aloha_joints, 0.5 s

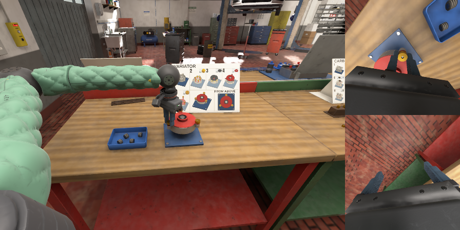R joints 114 78 -99 107 -81 102 -151, 660 -559 223, 0 0 -100, 0 100 0, 110. L joints 102 70 -98 125 -85 90 -140, 615 347 108, 0 0 -100, 26 97 0, 23. Torso joints 623. Head 31 32. Camera 137 45 503, 72 43 -54, 51 -86 0
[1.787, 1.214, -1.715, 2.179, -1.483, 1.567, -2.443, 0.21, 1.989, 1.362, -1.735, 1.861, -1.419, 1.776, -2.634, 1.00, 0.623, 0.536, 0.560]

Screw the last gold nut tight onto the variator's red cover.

[1.786, 1.212, -1.713, 2.178, -1.480, 1.570, -2.626, 0.35, 1.989, 1.361, -1.734, 1.860, -1.419, 1.777, -2.634, 1.00, 0.622, 0.535, 0.560]
